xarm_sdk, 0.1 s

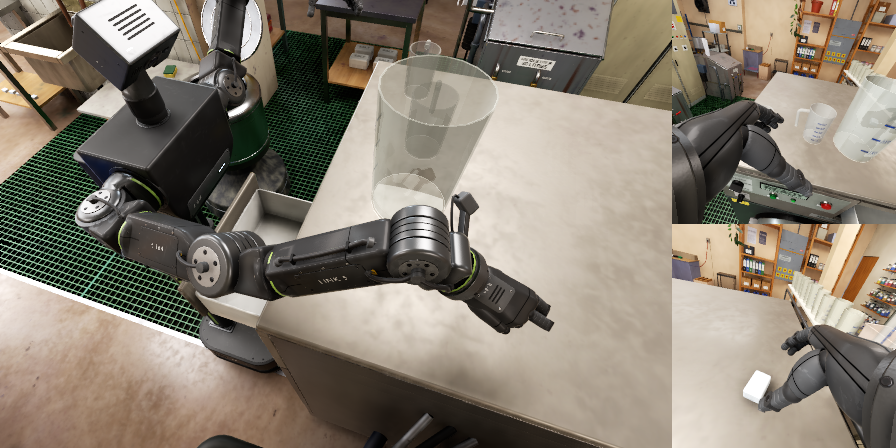R 773 -185 1465, 32 39 -86, 90 -41 15, 72, tips 13 -3 105, 20 81 105, 5 82 105, -8 34 55, -18 32 50. L 364 273 1596, 37 -65 -67, -87 -48 -1, 81, tips 13 10 103, 18 -89 104, 3 -89 105, -11 -90 102, -24 -88 86. Camera 603 -439 1927, -18 53 -83, 95 31 -1
right.set_servo_cartesian([773.3, -184.8, 1464.8, 170.4, -28.7, 70.4])
right.set_gripper_position(757)
right.move_thumb(12.7, -3.0, 104.8)
right.move_index(19.6, 81.3, 105.3)
right.move_middle(5.3, 81.5, 105.2)
right.move_ring(-8.5, 33.5, 55.5)
right.move_little(-17.5, 32.3, 50.2)
left.set_servo_cartesian([364.3, 272.5, 1596.1, -179.4, -48.3, -61.5])
left.set_gripper_position(850)
left.move_thumb(12.6, 10.3, 103.3)
left.move_index(17.8, -89.0, 104.3)
left.move_middle(3.3, -89.5, 105.3)
left.move_ring(-10.6, -90.1, 102.1)
left.move_little(-23.6, -87.9, 85.8)

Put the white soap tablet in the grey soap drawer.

right.set_servo_cartesian([777.9, -165.5, 1452.3, 171.7, -27.4, 68.5])
right.set_gripper_position(760)
right.move_thumb(12.8, -3.0, 104.8)
right.move_middle(5.3, 81.4, 105.2)
right.move_ring(-8.5, 34.3, 55.9)
right.move_little(-17.2, 32.4, 50.0)
left.set_servo_cartesian([364.2, 273.0, 1596.1, -179.3, -48.3, -61.6])
